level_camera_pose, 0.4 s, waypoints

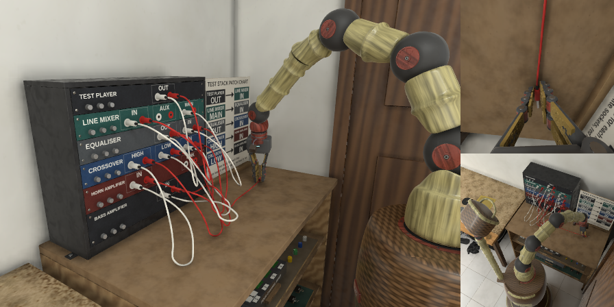R 123 435 1220, 6 98 18, -95 0 31, 12. Base. Camera 461, 0 27 96, 100 0 0
R531609555506598518405500531012 B500500500

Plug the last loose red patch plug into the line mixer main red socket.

R526578542498598519401500489000
